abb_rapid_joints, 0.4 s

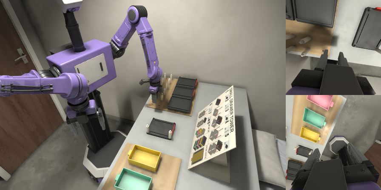R joints 145 52 47 104 88 106 -139, 474 -267 328, 0 0 -100, -58 -82 0, 94. L joints 147 9 4 126 -19 -26 48, 403 243 102, 1 0 -100, 33 -94 1, 36. Torso joints 768. Base. Camera 941 -434 821, -55 57 -62, 75 65 -7
T_ROB_R: MoveAbsJ [145.4,51.7,47.3,104.1,87.5,106.3,-139.3], vmax, fine, tool0;
T_ROB_R: g_MoveTo 94.0;
T_ROB_L: MoveAbsJ [146.9,9.2,4.0,125.9,-19.1,-26.4,48.2], vmax, fine, tool0;
T_ROB_L: g_MoveTo 35.8;
Set_torso [768.1];
Set_base [0.0,0.0,0.0];

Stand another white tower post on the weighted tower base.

T_ROB_L: MoveAbsJ [155.0,17.2,-14.3,137.4,-29.2,-18.8,36.4], vmax, fine, tool0;
Set_base [-0.1,0.0,0.0];
